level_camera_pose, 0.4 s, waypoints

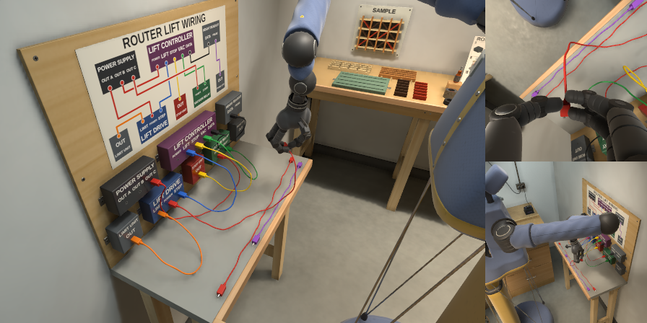R 149 578 892, -7 98 20, -95 -1 -30, 5, tips 0 -17 160, 15 7 161, -15 14 161. Base. Camera 768, 0 58 81, 100 0 0
R537645473493598520405499470005t500500500i500500500m500500500 B500500500

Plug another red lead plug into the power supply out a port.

R526640451488598517416500445000t500522485i500482489m500481489
